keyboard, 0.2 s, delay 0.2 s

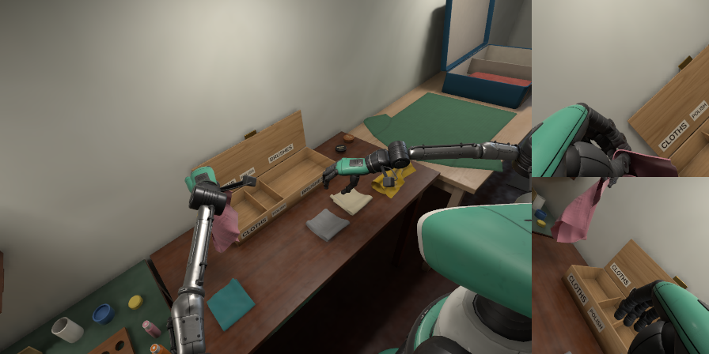R 137 654 660, -37 92 11, -89 -38 25, 43, tips 15 19 124, 21 77 125, 4 77 125, -12 77 122, -28 79 109. L -234 513 565, -17 90 41, 34 44 -83, 0, tips 16 -46 121, 21 -58 125, 4 -55 124, -12 -53 122, -28 -55 109. Base. Camera 1692, -10 65 75, 99 15 0

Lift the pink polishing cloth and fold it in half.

R> a1 r6 x1 thumb 0 -1 0 L> d29 f4 w2 k1 e1
